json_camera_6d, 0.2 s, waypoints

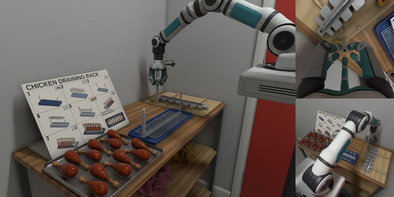R 63 -98 1330, -1 96 30, -65 21 -72, 33, tips 0 -24 146, 23 -8 146, 15 20 146, -14 20 147, -23 -7 146. Base. Camera 1234, 2 -95 -30
{"arm": {"position": [0.063, -0.098, 1.330], "rotation": [0.756, 0.204, -0.622, -0.655, 0.215, -0.725], "gripper": 0.033, "thumb": [0.000, -0.024, 0.146], "index": [0.023, -0.008, 0.146], "middle": [0.015, 0.020, 0.146], "ring": [-0.014, 0.020, 0.147], "little": [-0.023, -0.007, 0.146]}, "base": [0.000, 0.000, 0.000]}

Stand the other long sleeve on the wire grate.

{"arm": {"position": [0.062, -0.093, 1.331], "rotation": [0.755, 0.206, -0.622, -0.655, 0.216, -0.724], "gripper": 0.033, "thumb": [0.000, -0.024, 0.146], "index": [0.024, -0.008, 0.146], "middle": [0.015, 0.020, 0.146], "ring": [-0.014, 0.020, 0.147], "little": [-0.023, -0.007, 0.146]}, "base": [-0.001, 0.000, 0.000]}
